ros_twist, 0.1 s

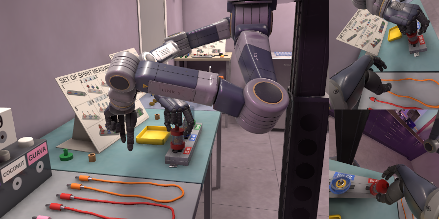R 297 195 99, -1 0 -100, -93 37 1, 52, tips 15 13 124, 24 80 125, 6 80 125, -10 40 66, -22 40 59. L 393 392 132, 0 1 -100, -50 87 0, 46, tips 15 -16 124, 24 -77 125, 6 -77 125, -10 -40 66, -22 -39 60. Base. Camera 98 1115 447, 24 -93 -28, -97 -24 -4

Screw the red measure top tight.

right_twist: {linear: {x: 0.004, y: 0.000, z: -0.007}, angular: {x: 0.00, y: 0.01, z: 0.91}}
right_gripper: {position: 0.041}
right_thumb: {thumb_x: 0.000, thumb_y: 0.000, thumb_z: 0.000}
right_index: {index_x: 0.000, index_y: 0.000, index_z: 0.000}
right_middle: {middle_x: 0.000, middle_y: -0.050, middle_z: 0.000}
right_ring: {ring_x: 0.000, ring_y: 0.000, ring_z: 0.000}
right_little: {little_x: 0.000, little_y: 0.000, little_z: 0.000}
left_twist: {linear: {x: 0.000, y: 0.000, z: 0.000}, angular: {x: 0.00, y: 0.00, z: 0.00}}
left_gripper: {position: 0.046}
left_thumb: {thumb_x: 0.000, thumb_y: 0.000, thumb_z: 0.000}
left_index: {index_x: 0.000, index_y: 0.000, index_z: 0.000}
left_middle: {middle_x: 0.000, middle_y: 0.000, middle_z: 0.000}
left_ring: {ring_x: 0.000, ring_y: 0.000, ring_z: 0.000}
left_little: {little_x: 0.000, little_y: 0.000, little_z: 0.000}
cmd_vel: {linear: {x: 0.000, y: 0.000}, angular: {z: 0.00}}
